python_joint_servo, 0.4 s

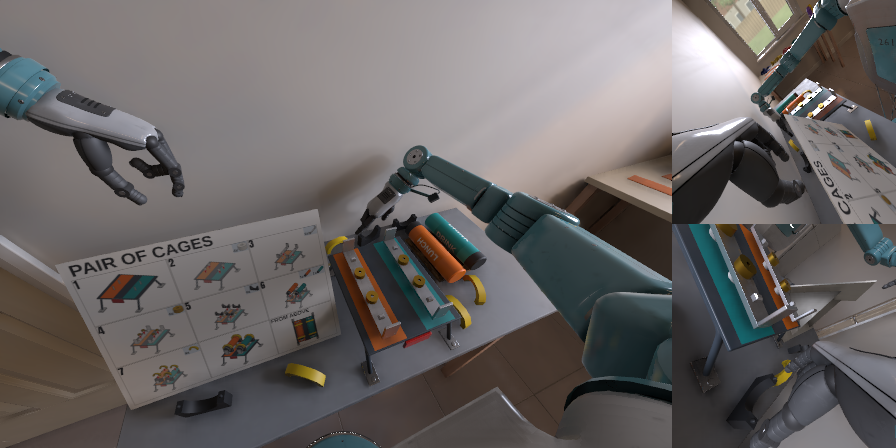R joints 72 41 -58 52 106 -81 -109, 588 -307 856, 26 8 -96, -26 97 1, 64, tips 15 -8 124, 15 100 126, 6 43 74. L joints 111 37 -78 82 121 -82 -38, 513 122 1133, 0 0 -100, -3 100 0, 19, tips 16 -22 124, 16 -70 125, 7 -43 74. Torso joints 269. Base. Head -21 43. Camera 161 -29 1329, 68 -26 -69, -35 -94 0
right.servo_j([1.255, 0.724, -1.017, 0.916, 1.858, -1.418, -1.895])
right.gripper.move(0.064)
right.move_thumb(0.015, -0.008, 0.124)
right.move_index(0.015, 0.100, 0.126)
right.move_middle(0.006, 0.043, 0.074)
left.servo_j([1.938, 0.641, -1.356, 1.425, 2.106, -1.425, -0.668])
left.gripper.move(0.019)
left.move_thumb(0.016, -0.022, 0.124)
left.move_index(0.016, -0.070, 0.125)
left.move_middle(0.007, -0.043, 0.074)
torso.move(0.269)
base.move(0.000, 0.000, 0.000)
head.move(-0.362, 0.757)

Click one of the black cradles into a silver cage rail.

right.servo_j([1.236, 0.709, -1.017, 0.889, 1.849, -1.400, -1.919])
right.move_index(0.015, 0.101, 0.126)
right.move_middle(0.006, 0.043, 0.073)
left.move_index(0.016, -0.071, 0.125)
